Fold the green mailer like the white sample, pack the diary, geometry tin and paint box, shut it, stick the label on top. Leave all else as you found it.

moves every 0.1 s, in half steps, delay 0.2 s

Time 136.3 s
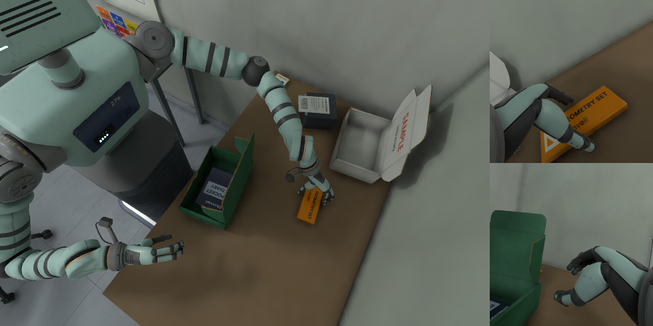C565 R456664271568559544573448456041t513513604i518566605m504566606e341680261 L559694310490596475407500538076t513506604i517419607m504415605e509643397

hold
Lm499501501
L498498501t500496500m499504501
Lt500491500i501502498m500509500
Lt500487500i501505499m500512500
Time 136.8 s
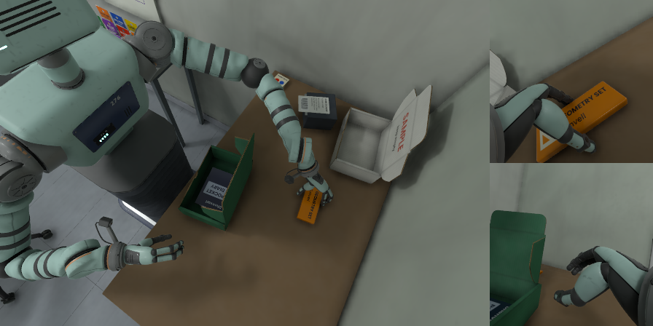C565 R456664271568559544573448456041t513513604i518566605m504566606e341680261 L559696310490596475407501538075t513505604i517419607m504415605e509643397

Lt500488500i500506499m500512500
Lt500495500i500508499m500512500
Lt500495500i500509500m500505501
Lt500493500i500501500m500501500
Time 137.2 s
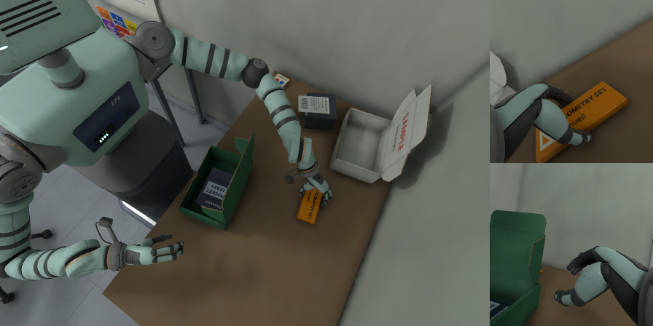C565 R456664271568559544573448456041t513513604i518566605m504566606e341680261 L559696310490596475407501538055t513493604i518425606m504425605e509643397

Lt500485499i500502500m500501500
Lt501480498i500506500m500503500
Li500508500m500505500
Lt501482498i500511500m499507500
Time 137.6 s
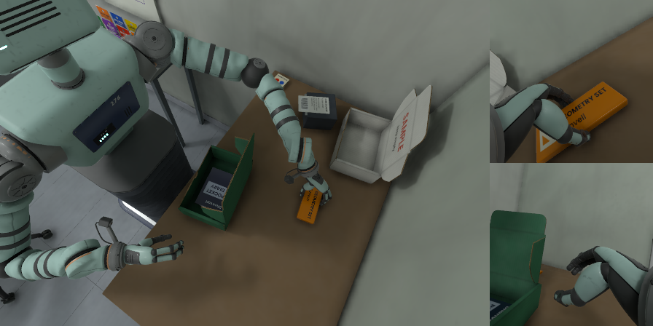C565 R456664271568559544573448456041t513513604i518566605m504566606e341680261 L558696310490596475407500538053t513491605i518425605m504425605e509643397

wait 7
L499472503
L499446503e508470503
L498434501e508464503
L496436502e507470501
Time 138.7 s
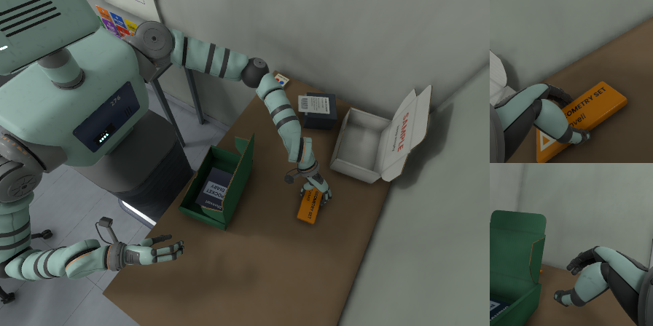C565 R456664271568559544573448456041t513513604i518566605m504566606e341680261 L559692310490596475407500538053t513491605i518426605m503425605e510640398

L496460502e504484498
hold
hold
hold
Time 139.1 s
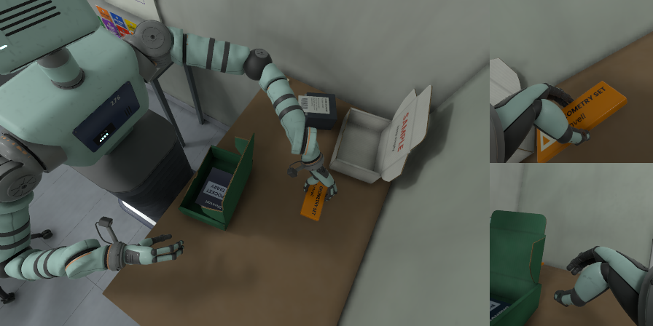C565 R456664271568559544573448456041t513513604i518566605m504566606e341680261 L558682310490596475407500538053t513491605i518426605m503425605e511636399

hold
hold
B496499505
B483497519
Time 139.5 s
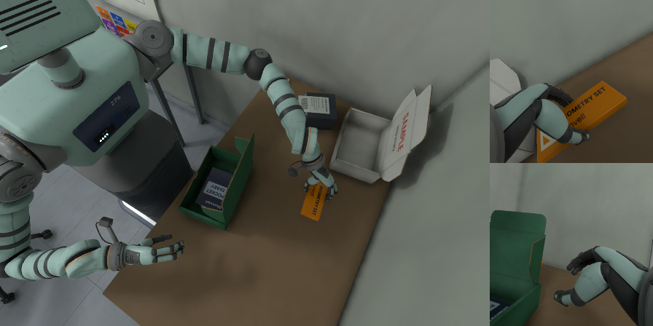C565 R456664271568559544573448456041t513513604i518566605m504566606e341680261 L558682310490596475407500538053t513491605i518426605m503425605e511636399

L495492504 B469494536
B461492545
B462493543
B473496530
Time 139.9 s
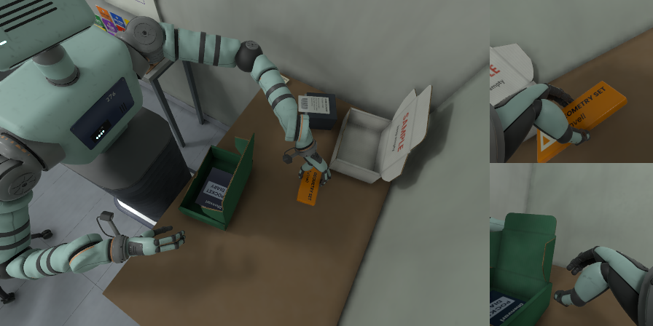C565 R453664282564559550577448464041t513513604i518566605m504566606e339680261 L552682331492596474404500529053t513491605i518426605m503425605e496635415

hold
hold
hold
hold
